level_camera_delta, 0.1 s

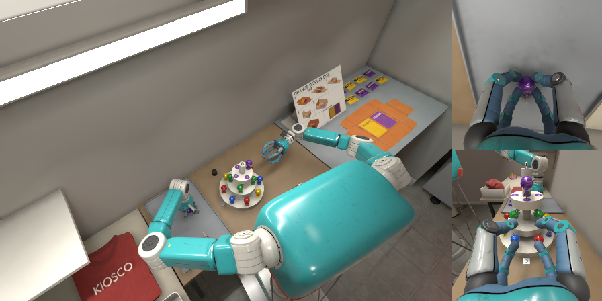R 174 998 741, -78 17 -59, -33 70 64, 44, tips 0 -29 123, 29 0 123, 0 29 123, -29 0 123. L -220 1131 524, 2 100 -1, -1 -1 -100, 24, tips 0 20 123, 19 0 123, 0 -18 123, -19 0 123. Base. Camera 1163, -3 79 62, 100 3 0

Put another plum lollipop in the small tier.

R500500500500500500501t500500500i500500500m500500500r500500500 L506477504495495491485t500490495i485500492m500515492r514500493 B500500500
